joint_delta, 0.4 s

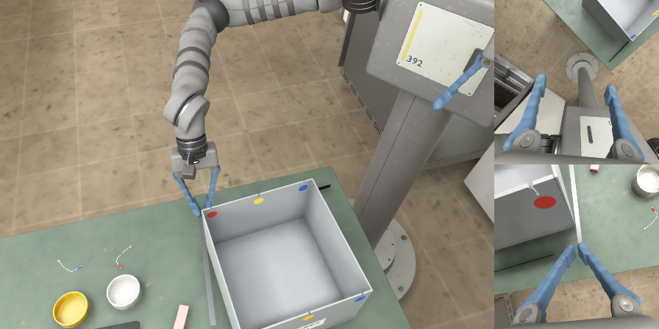R joints 62 57 -68 97 -122 79 -36, 590 -279 64, 26 31 -92, 76 -64 0, 6. L joints 117 38 -72 122 -101 133 -140, 316 125 402, 0 0 -100, -7 -100 0, 124. Camera 919 102 894, -48 -36 -80, -62 79 1

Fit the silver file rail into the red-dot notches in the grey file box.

R497496502488494494515502
